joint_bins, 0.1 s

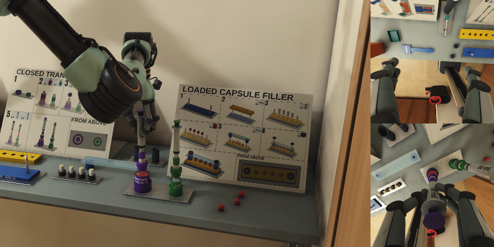R joints -3 43 109 43 -102 125, 399 -408 190, -1 -2 -100, -38 -92 2, 12, tips 0 -15 144, 12 13 146, -12 14 146. L joints -36 138 120 -67 36 -55, 411 362 316, 0 0 -100, 0 -100 0, 126, tips 0 75 145, 12 -74 147, -12 -74 147. Torso joints 932. Base. Camera -644 -766 604, 92 20 -34, 23 -97 2

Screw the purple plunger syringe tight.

128 128 129 128 128 128 32 128 127 128 128 129 128 128 129 128 128 127 128 127 128 129 255 128 128 128 128 128 128 128 128 128 128 128 128 128
